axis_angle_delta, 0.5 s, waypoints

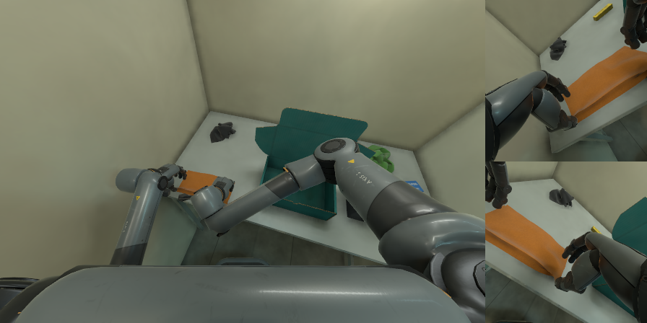R 400 88 66, 0 0 -100, 96 -26 0, 44, tips 17 17 124, 26 77 124, 6 77 125, -15 77 121. L 454 275 68, 0 -1 -100, -96 29 -1, 44, tips 17 -17 123, 26 -77 125, 6 -77 124, -15 -77 121. Base. Head 0 54. Camera 123 0 685, 58 0 -81, 0 -100 0

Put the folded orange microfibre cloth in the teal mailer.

right position: 1.3 1.1 0.1; rotation: -0.01 0.00 1.00 17.1; gripper: 3.9; thumb: 0.0 0.2 0.0; index: 0.0 -0.2 0.0; middle: 0.0 -0.3 0.0; ring: 0.0 -0.3 0.0
left position: -1.5 1.7 0.9; gripper: 4.4; thumb: 0.0 0.0 0.0; index: 0.0 0.0 0.0; middle: 0.0 0.0 0.0; ring: 0.0 0.0 0.0
